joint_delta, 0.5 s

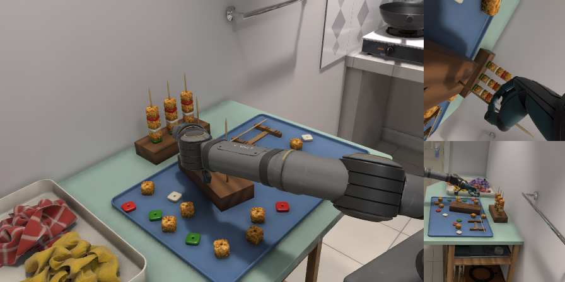R joints -80 63 -66 70 -25 39 10, 594 259 122, 48 -83 -28, 86 51 -2, 0, tips 15 31 91, 17 43 92, 6 37 56. Torso joints 384. Base. Camera -141 634 578, 75 -42 -51, -51 -86 -5

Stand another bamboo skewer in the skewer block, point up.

R499508501505500496509501t500502499i500499499m500500500 B500500500
